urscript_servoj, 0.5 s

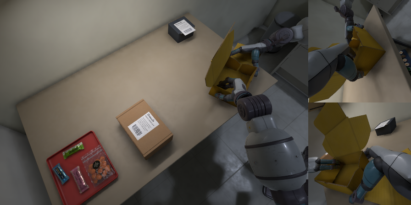R joints 47 62 -46 98 119 -17 8, 702 -256 34, 7 87 -49, 100 -9 0, 119, tips 21 -26 145, 30 142 143, 6 141 148. L joints 67 28 -56 98 59 -48 -58, 758 -67 50, 59 -13 -79, 13 99 -7, 23, tips 22 -40 153, 30 -87 155, 6 -81 155. Torso joints 469. Base. Camera 846 435 776, 22 -40 -89, -91 -41 -4
servoj([0.8161, 1.0777, -0.8008, 1.7085, 2.0767, -0.3022, 0.1389]) # right
rq_move(0) # right
set_thumb([0.021, -0.026, 0.145]) # right
set_index([0.030, 0.142, 0.143]) # right
set_middle([0.006, 0.141, 0.148]) # right
servoj([1.1758, 0.4903, -0.9741, 1.7117, 1.0214, -0.8348, -1.0155]) # left
rq_move(205) # left
set_thumb([0.022, -0.040, 0.153]) # left
set_index([0.030, -0.087, 0.155]) # left
set_middle([0.006, -0.081, 0.155]) # left
set_torso([0.469])
set_base([0.000, 0.000, 0.0000])

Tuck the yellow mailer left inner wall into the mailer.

servoj([0.8199, 1.0777, -0.8036, 1.7062, 2.0759, -0.3057, 0.1430]) # right
set_thumb([0.021, -0.015, 0.148]) # right
set_index([0.029, 0.136, 0.146]) # right
set_middle([0.006, 0.135, 0.150]) # right
servoj([1.1177, 0.4998, -0.9752, 1.7530, 0.8384, -0.7617, -0.9808]) # left
rq_move(255) # left
set_thumb([0.025, -0.068, 0.143]) # left
set_index([0.030, -0.066, 0.149]) # left
set_middle([0.006, -0.070, 0.151]) # left
set_base([0.000, 0.000, -0.0002])
